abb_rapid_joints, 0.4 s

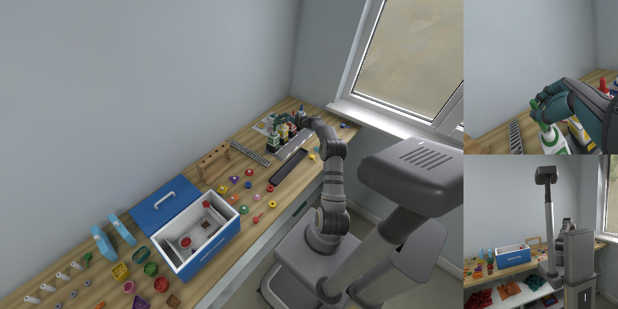R joints 51 46 2 70 83 51 -33, 580 -337 224, 63 65 -42, 72 -70 -1, 7, tips 13 29 104, 20 49 105, 5 49 105. Torso joints 582. Base. Camera 8 505 1059, 51 -44 -74, -70 -71 -6
MoveAbsJ [51.4,46.2,1.8,69.9,82.6,51.2,-32.8], vmax, fine, tool0;
g_MoveTo 7.4;
Set_thumb [13.0,28.6,104.5];
Set_index [20.1,48.5,105.3];
Set_middle [4.9,48.7,105.5];
Set_torso [582.0];
Set_base [0.0,0.0,0.0];

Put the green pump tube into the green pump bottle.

MoveAbsJ [51.7,50.4,2.3,70.8,86.2,50.4,-39.3], vmax, fine, tool0;
g_MoveTo 0.0;
Set_thumb [13.6,36.4,102.3];
Set_index [18.9,44.6,104.1];
Set_middle [5.5,45.4,103.7];
Set_base [0.0,-0.2,0.0];
